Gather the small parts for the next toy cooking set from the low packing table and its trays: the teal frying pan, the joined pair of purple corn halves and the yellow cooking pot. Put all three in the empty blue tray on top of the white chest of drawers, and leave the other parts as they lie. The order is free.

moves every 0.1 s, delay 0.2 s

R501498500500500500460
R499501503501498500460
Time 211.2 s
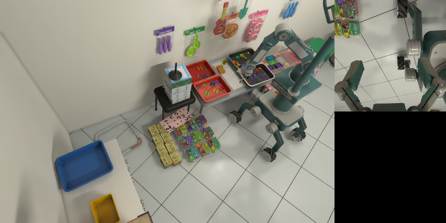C557 R671903594500600500585500552070

R495505508501494500460
R491509513502489500466
R488512517503485499500
R486515520504483499500
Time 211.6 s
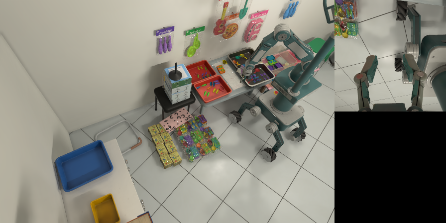C557 R670905596500600501582499557028

R485516522504483499500
R485516522504482499500
R485516522504482500500
R485515522504482500500
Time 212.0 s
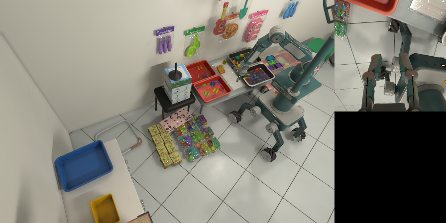C557 R663913605501600507564494576023

R485515522505482499500
R485516522505482499500
R485516521504482500500
R484515521504482500500
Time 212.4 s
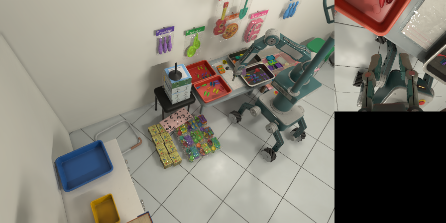C557 R656920616500599513540488591023

R484515522504482499500
R485515522504482499500
R485515521504483500500
R484516522504483500500
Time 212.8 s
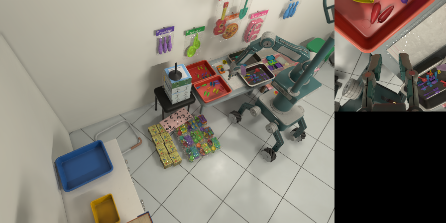C557 R648928625497598518513482597023

R484516522504482499500
R486521520504484500500
R488530519503488500500
R492531515502492500500
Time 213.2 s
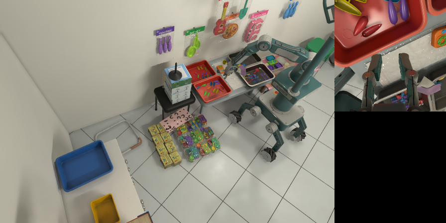C557 R641936635493597523487477596023

R496523509
R499512504
hold
R501499500
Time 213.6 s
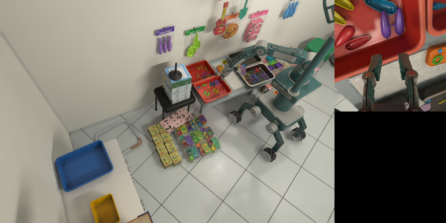C557 R638949641491597524477475594023

hold
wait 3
R501496499
hold
hold
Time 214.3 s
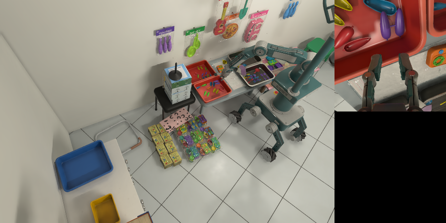C557 R638949641491597524478474594023

hold
R496506499500498500500
R491515498500496500500
R487522497500495500500
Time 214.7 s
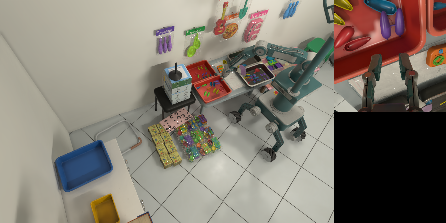C557 R638949641491597524478474594023

R486525497500494500500
R490525500
R495522503500498501500
R497518504
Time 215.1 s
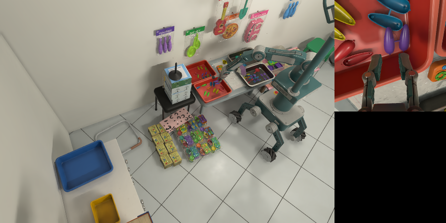C557 R632958640490597523471475592023

R498515504
R499512503
R500509502
R500504501
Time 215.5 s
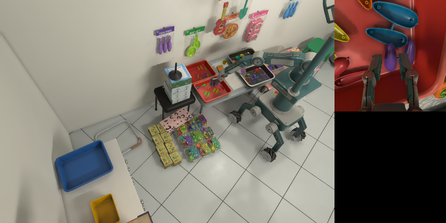C557 R630968642489597523469475592023

hold
R501500500
hold
R501500500501500500490
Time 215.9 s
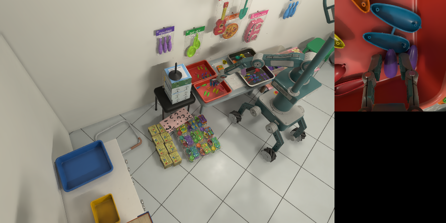C557 R630970642489597523469475592023

R501499500
hold
hold
hold
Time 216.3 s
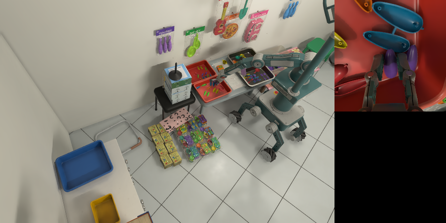C557 R630970642489597523469474592018

R501499500500500500493
R501499500500500500504
hold
hold
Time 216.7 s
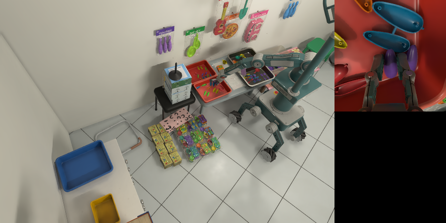C557 R630971642489597523469474592017

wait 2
R502489498
R504477495
R504463491
R505455489
